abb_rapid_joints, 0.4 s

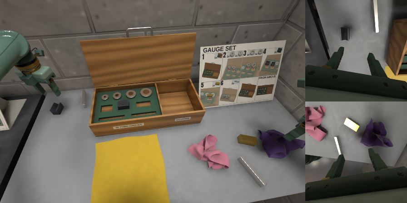R joints 52 90 -56 118 116 -97 26, 345 -446 195, 1 1 -100, 51 -86 0, 62. L joints 62 43 -41 63 101 -124 41, 551 432 159, -1 0 -100, -16 -99 0, 62. Torso joints 389. Base. Head 0 50. Camera 126 0 602, 64 0 -77, 0 -100 0
T_ROB_R: MoveAbsJ [51.6,90.5,-55.9,117.8,115.7,-97.4,26.4], vmax, fine, tool0;
T_ROB_R: g_MoveTo 62.1;
T_ROB_L: MoveAbsJ [61.9,43.2,-41.5,62.7,100.9,-123.7,40.7], vmax, fine, tool0;
T_ROB_L: g_MoveTo 61.6;
Set_torso [389.1];
Set_base [0.0,0.0,0.0];
Set_head [-0.1,50.0];

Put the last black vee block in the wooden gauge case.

T_ROB_R: MoveAbsJ [51.6,90.5,-55.9,117.7,115.8,-97.4,26.3], vmax, fine, tool0;
T_ROB_L: MoveAbsJ [64.1,43.9,-40.4,54.2,98.0,-121.0,41.9], vmax, fine, tool0;
T_ROB_L: g_MoveTo 62.2;
